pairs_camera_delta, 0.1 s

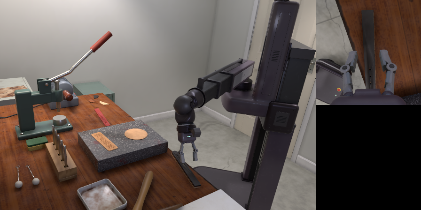R 112 195 945, 8 100 -5, -95 7 -32, 38. Camera 589, 7 -92 -38

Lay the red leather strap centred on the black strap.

position x=+2 y=-26 z=-11 rotation rx=-0.2 ry=+0.0 rz=+0.0
